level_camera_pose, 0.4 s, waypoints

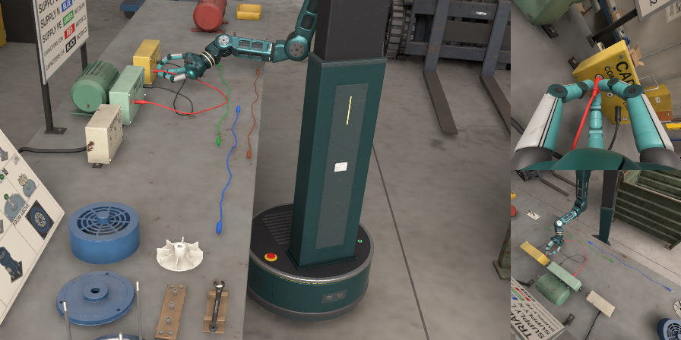R -293 764 2043, -97 24 4, -9 -48 87, 7, tips 0 -12 152, 11 6 152, -10 6 151. Base. Camera 815, 3 49 87, 100 -5 0
R427691761403524504491452587007t500500500i500500500m500500500 B500500500

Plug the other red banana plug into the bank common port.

R426691761403524504491452587000t500517490i480488486m519489486
